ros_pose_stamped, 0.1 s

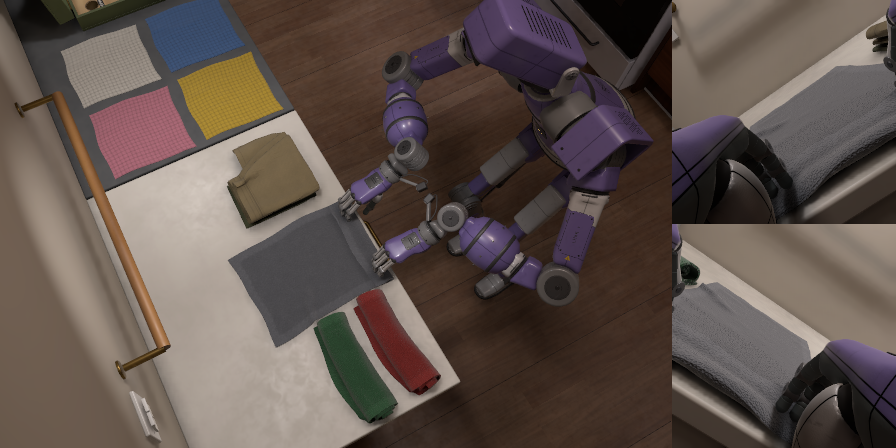R 540 -63 811, 34 3 -94, 94 0 34, 42, tips 15 18 124, 21 75 125, 4 76 125, -12 76 122. L 541 94 811, 34 -3 -94, -94 0 -34, 42, tips 15 -18 124, 21 -75 125, 4 -76 125, -12 -76 122. Base. Camera 958 632 2415, -20 -39 -90, -89 46 0
right_pose: {position: {x: 0.5402, y: -0.0631, z: 0.8113}, orientation: {x: 0.694, y: 0.699, z: 0.134, w: 0.112}}
right_gripper: {position: 0.0424}
right_thumb: {thumb_x: 0.0149, thumb_y: 0.0181, thumb_z: 0.1242}
right_index: {index_x: 0.0209, index_y: 0.0754, index_z: 0.1252}
right_middle: {middle_x: 0.0041, middle_y: 0.0756, middle_z: 0.1250}
right_ring: {ring_x: -0.0122, ring_y: 0.0757, ring_z: 0.1216}
left_pose: {position: {x: 0.5412, y: 0.0944, z: 0.8108}, orientation: {x: -0.693, y: 0.699, z: -0.134, w: 0.113}}
left_gripper: {position: 0.0421}
left_thumb: {thumb_x: 0.0150, thumb_y: -0.0183, thumb_z: 0.1241}
left_index: {index_x: 0.0210, index_y: -0.0753, index_z: 0.1254}
left_middle: {middle_x: 0.0037, middle_y: -0.0755, middle_z: 0.1252}
left_ring: {ring_x: -0.0125, ring_y: -0.0756, ring_z: 0.1215}
base: {forward: 0.0000, left: 0.0000, turn_left: 0.000}

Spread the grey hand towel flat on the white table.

right_pose: {position: {x: 0.5387, y: -0.0636, z: 0.8079}, orientation: {x: 0.686, y: 0.692, z: 0.171, w: 0.145}}
right_gripper: {position: 0.0418}
right_thumb: {thumb_x: 0.0147, thumb_y: 0.0177, thumb_z: 0.1243}
right_index: {index_x: 0.0210, index_y: 0.0761, index_z: 0.1253}
right_middle: {middle_x: 0.0041, middle_y: 0.0747, middle_z: 0.1249}
left_pose: {position: {x: 0.5392, y: 0.0946, z: 0.8069}, orientation: {x: -0.686, y: 0.692, z: -0.171, w: 0.147}}
left_gripper: {position: 0.0423}
left_thumb: {thumb_x: 0.0148, thumb_y: -0.0178, thumb_z: 0.1242}
left_index: {index_x: 0.0210, index_y: -0.0752, index_z: 0.1254}
left_middle: {middle_x: 0.0044, middle_y: -0.0760, middle_z: 0.1250}
base: {forward: 0.0001, left: 0.0000, turn_left: 0.000}
